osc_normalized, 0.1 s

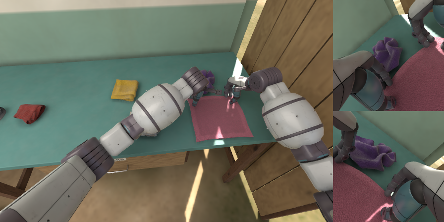R 734 -399 822, 1 -1 -100, 100 5 1, 28, tips 21 34 153, 30 82 155, 6 82 154. L 737 -213 823, 0 -1 -100, -95 30 -1, 28, tips 21 -34 153, 30 -82 155, 6 -81 155. Base. Head -6 52. Camera 182 -7 1451, 62 -6 -78, -10 -99 0

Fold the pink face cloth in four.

[-0.009, -0.004, 0.005, 0.000, 0.000, 0.000, 0.67, -0.001, 0.009, 0.001, 0.000, -0.019, 0.001, 0.000, -0.014, -0.001, -0.011, 0.002, 0.000, 0.000, 0.000, 0.000, 0.70, 0.000, 0.000, 0.000, 0.000, 0.012, 0.000, 0.000, 0.017, 0.000, 0.000, 0.000, 0.000, 0.000, 0.000]
